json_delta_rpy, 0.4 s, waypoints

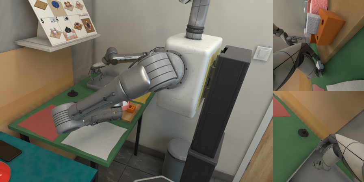R 745 -248 88, 0 1 -100, 91 41 0, 40, tips 14 23 134, 26 79 135, 6 79 135, -11 43 72. L 549 -13 13, 64 30 -71, -43 90 0, 20, tips 14 -26 134, 16 -76 136, 7 -47 80, -11 -43 71. Base. Camera -118 771 696, 40 -79 -46, -86 -50 10

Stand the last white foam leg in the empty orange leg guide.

{"right": {"position": {"x": 0.1, "y": -0.1, "z": 0.0}, "rotation": {"roll": -0.3, "pitch": -0.3, "yaw": 0.7}, "thumb": {"thumb_x": 0.2, "thumb_y": 0.6, "thumb_z": 0.0}, "index": {"index_x": -0.3, "index_y": 0.3, "index_z": -0.3}, "middle": {"middle_x": 0.0, "middle_y": 0.1, "middle_z": 0.0}, "ring": {"ring_x": 0.5, "ring_y": 0.3, "ring_z": -0.1}}, "left": {"position": {"x": 0.3, "y": 0.2, "z": 0.7}, "rotation": {"roll": -0.1, "pitch": 0.0, "yaw": -0.1}, "grip": 0.00, "thumb": {"thumb_x": 1.2, "thumb_y": -5.5, "thumb_z": 0.0}, "index": {"index_x": 1.3, "index_y": 9.9, "index_z": -0.6}, "middle": {"middle_x": -0.1, "middle_y": -0.1, "middle_z": 0.2}, "ring": {"ring_x": 0.0, "ring_y": 0.0, "ring_z": 0.1}}, "base": {"forward": 0.3, "left": 0.2, "turn_left": 0.0}}
